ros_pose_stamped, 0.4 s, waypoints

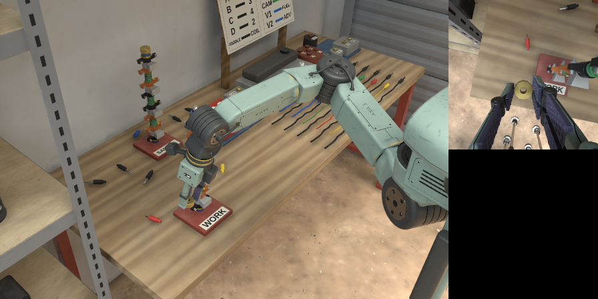R 650 282 888, 25 9 -96, 39 -92 2, 31. Base. Camera -54 735 1674, 62 -50 -61, -63 -78 0
pose: {position: {x: 0.6505, y: 0.2820, z: 0.8879}, orientation: {x: -0.971, y: -0.196, z: -0.133, w: 0.019}}
gripper: {position: 0.0307}
base: {forward: 0.0000, left: 0.0000, turn_left: 0.000}

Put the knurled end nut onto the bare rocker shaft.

pose: {position: {x: 0.6438, y: 0.2504, z: 1.0366}, orientation: {x: -0.957, y: -0.249, z: -0.147, w: 0.032}}
gripper: {position: 0.0260}
base: {forward: 0.0000, left: 0.0002, turn_left: 0.000}
